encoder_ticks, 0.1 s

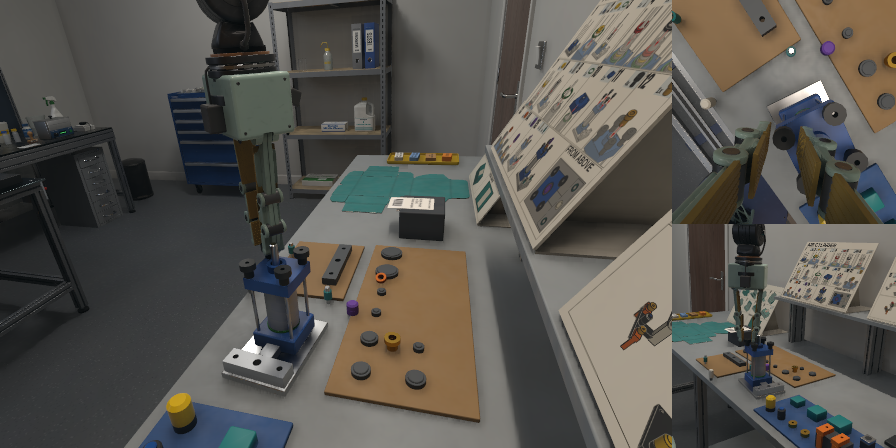R joints -17 26 120 0 34 168, 630 187 987, 0 0 -100, 48 -87 0, 31. Torso joints 99. Camera 707 -368 1248, 6 91 -42, 99 -9 -5
1853,2348,3409,2052,2437,3958,31,99

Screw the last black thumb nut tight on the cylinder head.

1852,2348,3408,2051,2438,3777,31,99
